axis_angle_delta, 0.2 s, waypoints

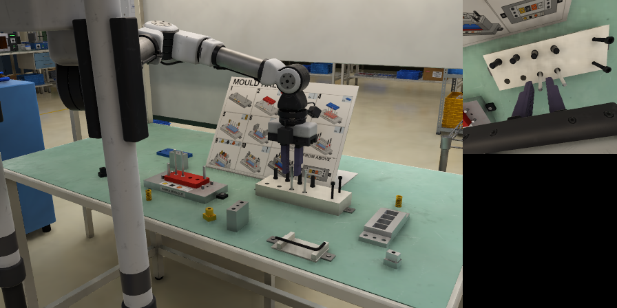R 604 -271 85, 0 -1 -100, -18 -98 1, 22. Base. Camera -385 -573 452, 86 41 -30, 42 -91 -2

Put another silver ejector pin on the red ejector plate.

gripper: 0.0
base: 0.0 0.0 0.0
